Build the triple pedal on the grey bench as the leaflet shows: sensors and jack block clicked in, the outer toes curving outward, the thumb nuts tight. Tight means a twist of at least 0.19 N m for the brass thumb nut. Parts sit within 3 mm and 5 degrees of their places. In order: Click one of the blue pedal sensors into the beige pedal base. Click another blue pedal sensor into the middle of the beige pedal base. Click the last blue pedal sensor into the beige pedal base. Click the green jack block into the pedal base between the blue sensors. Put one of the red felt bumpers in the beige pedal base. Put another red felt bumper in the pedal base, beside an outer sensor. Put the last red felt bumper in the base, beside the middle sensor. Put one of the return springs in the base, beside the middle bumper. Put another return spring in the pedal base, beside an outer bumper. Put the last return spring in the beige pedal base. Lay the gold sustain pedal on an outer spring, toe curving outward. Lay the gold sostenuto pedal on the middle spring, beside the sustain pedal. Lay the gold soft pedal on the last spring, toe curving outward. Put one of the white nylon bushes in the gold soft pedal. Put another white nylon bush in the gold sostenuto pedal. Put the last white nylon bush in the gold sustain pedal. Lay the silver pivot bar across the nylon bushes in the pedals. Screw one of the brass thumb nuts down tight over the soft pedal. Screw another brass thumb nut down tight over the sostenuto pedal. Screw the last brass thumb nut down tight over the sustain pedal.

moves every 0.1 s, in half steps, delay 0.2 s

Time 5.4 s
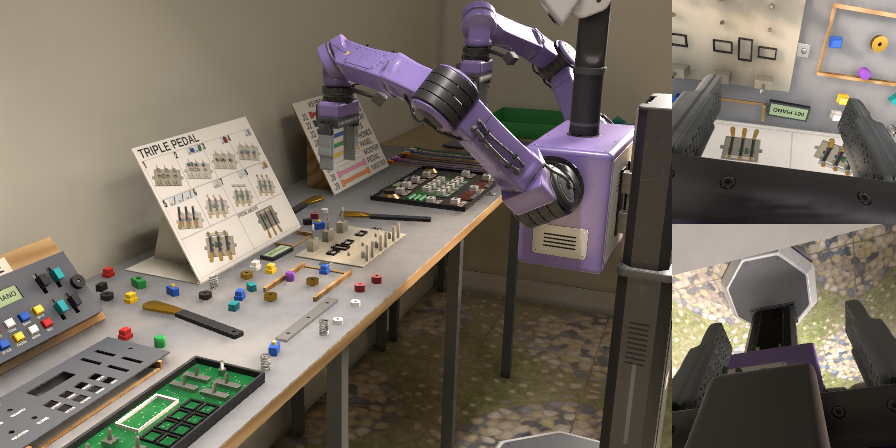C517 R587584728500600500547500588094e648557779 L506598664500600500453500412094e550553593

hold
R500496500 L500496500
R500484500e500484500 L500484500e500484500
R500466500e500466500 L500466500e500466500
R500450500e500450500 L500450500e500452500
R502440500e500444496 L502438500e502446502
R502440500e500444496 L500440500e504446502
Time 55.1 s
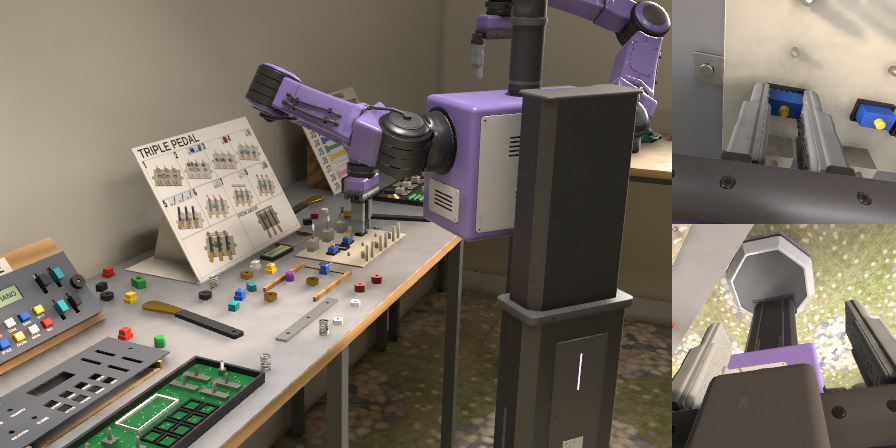C517 R594557705500600500592500539094e673531707 L519648706500600500456500410025e474557645

L500500500
hold
hold
hold
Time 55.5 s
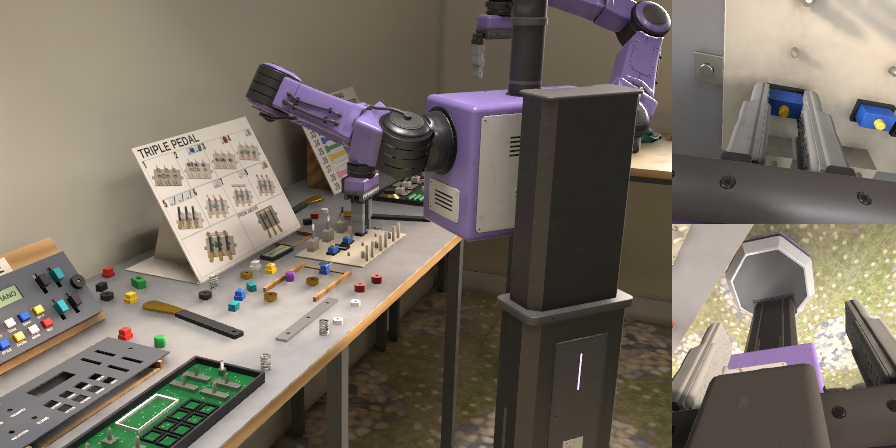C517 R594558705500600500592500539094e673531707 L519648706500600500456500410025e474557645

hold
hold
L500500500500500500510
L500500500500500500506
hold
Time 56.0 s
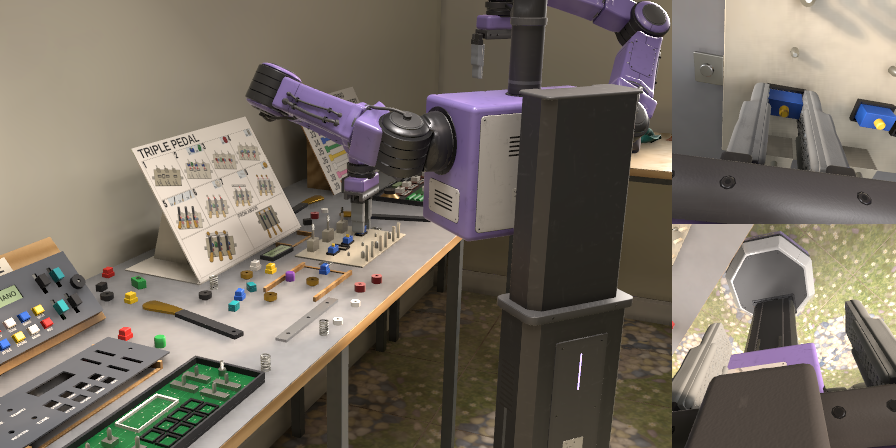C517 R594558705500600500592500539094e673531707 L519648706500600500456500410025e474556645

hold
L500498498
L500488498
L500476500
L500470500
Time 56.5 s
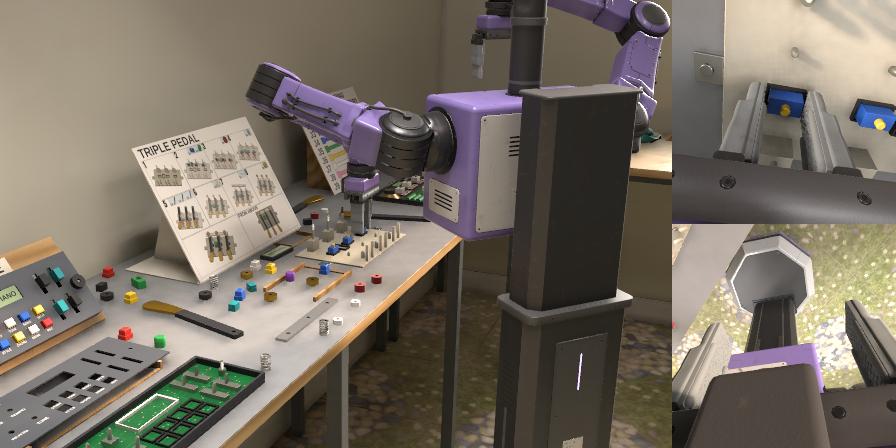C517 R594558705500600500592500539094e673531707 L519648706500600500456500410031e474556645

L500472498
L500480498
hold
hold
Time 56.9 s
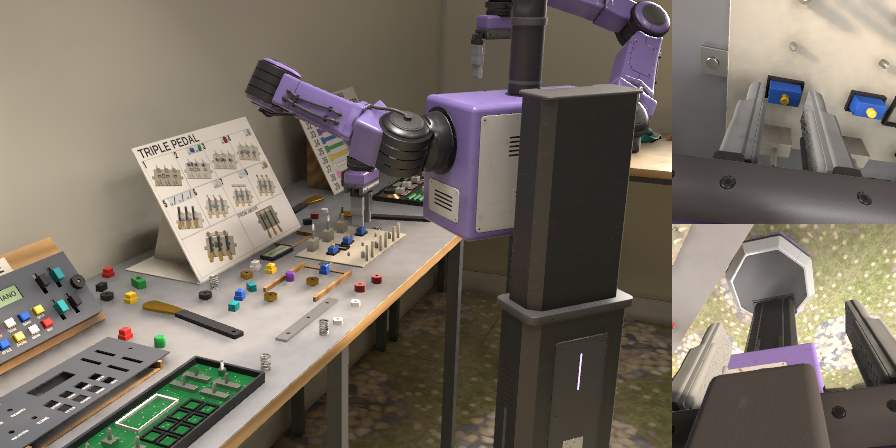C517 R594558705500600500592500539094e673531707 L519642706500600500456500410031e474553643

L500500500500500502469
hold
L500500500
hold
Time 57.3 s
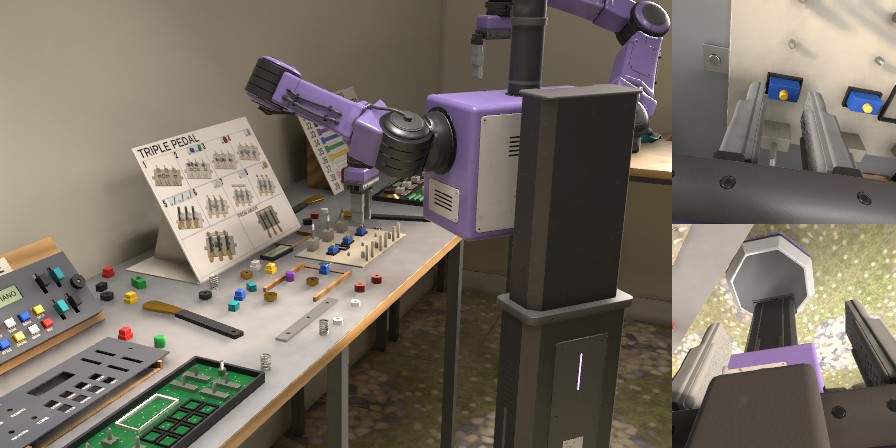C517 R594558705500600500592500539094e673531707 L519642706499600500456500410011e474553644

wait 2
L500502500
L500506500
L500510500
L500514500
